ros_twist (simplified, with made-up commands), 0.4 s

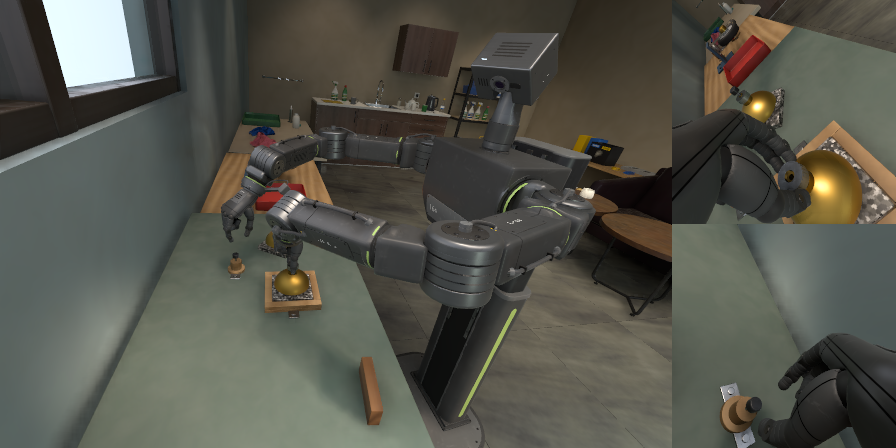R 636 -137 102, 0 1 -100, 87 50 0, 19, tips 12 18 104, 12 61 105, 5 36 63, -8 34 56, -18 33 50. L 521 -15 87, 1 2 -100, 17 99 2, 24, tips 15 -21 105, 20 -58 105, 5 -58 105, -9 -36 47, -18 -35 42. Base. Camera 645 559 512, -32 -83 -46, -95 30 11

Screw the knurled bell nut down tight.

right_twist: {linear: {x: -0.001, y: 0.001, z: 0.001}, angular: {x: 0.00, y: 0.00, z: 0.00}}
right_gripper: {position: 0.019}
right_thumb: {thumb_x: 0.000, thumb_y: 0.000, thumb_z: 0.000}
right_index: {index_x: 0.000, index_y: 0.000, index_z: 0.000}
right_middle: {middle_x: 0.000, middle_y: 0.000, middle_z: 0.000}
right_ring: {ring_x: 0.000, ring_y: 0.000, ring_z: 0.000}
right_little: {little_x: 0.000, little_y: 0.000, little_z: 0.000}
left_twist: {linear: {x: -0.004, y: 0.002, z: 0.001}, angular: {x: 0.02, y: 0.00, z: 1.70}}
left_gripper: {position: 0.033}
left_thumb: {thumb_x: -0.002, thumb_y: 0.009, thumb_z: 0.000}
left_index: {index_x: 0.000, index_y: -0.006, index_z: 0.000}
left_middle: {middle_x: 0.000, middle_y: -0.006, middle_z: 0.000}
left_ring: {ring_x: 0.000, ring_y: 0.003, ring_z: 0.011}
left_little: {little_x: 0.001, little_y: 0.005, little_z: 0.013}
cmd_vel: {linear: {x: 0.000, y: 0.000}, angular: {z: 0.000}}
